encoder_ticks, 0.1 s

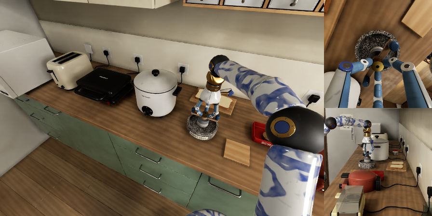R joints -4 40 40 67 -25 81 -144, 553 239 126, 0 0 -100, -100 -8 0, 27, tips 0 -23 146, 18 10 145, -18 10 146. Torso joints 498. Base. Camera 13 191 628, 64 35 -69, 48 -88 0
2004,2508,2503,2810,1763,2970,414,27,0,-23,146,18,10,145,-18,10,146,498,0,0,2048

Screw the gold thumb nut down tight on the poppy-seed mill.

2003,2508,2500,2812,1765,2968,424,22,0,-18,144,12,7,144,-13,8,144,498,0,0,2048
